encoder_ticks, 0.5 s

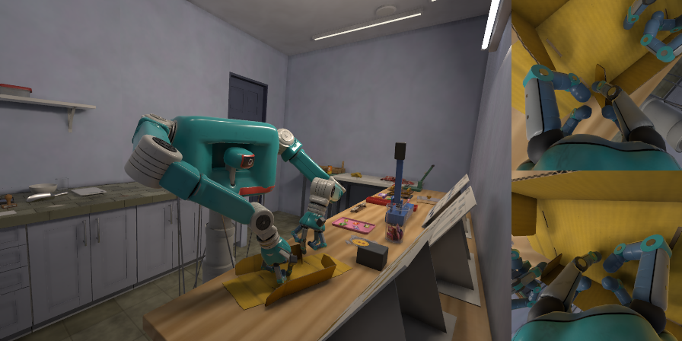R joints 76 29 -100 92 -99 30 38, 411 22 14, 4 52 -85, -73 -57 -38, 6, tips 0 0 123, 20 0 91, 0 19 91, -20 0 91. L joints 34 38 -45 114 -121 84 -18, 378 124 46, 5 -35 -94, 16 -92 35, 6, tips 0 0 123, 19 0 91, 0 -19 91, -19 0 91. Torso joints 495. Base. Camera 909 -446 399, -82 56 -13, 55 83 5
2918,2375,915,3098,918,2387,2479,6,0,0,123,20,0,91,0,19,91,-20,0,91,2432,2480,1536,3348,668,3007,1847,6,0,0,123,19,0,91,0,-19,91,-19,0,91,495,0,0,2048

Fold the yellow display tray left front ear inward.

2912,2370,909,3087,923,2390,2471,7,0,-1,124,20,0,91,0,19,91,-20,0,91,2446,2440,1510,3363,643,3047,1930,6,0,0,123,19,0,91,0,-19,91,-19,0,91,494,0,0,2048
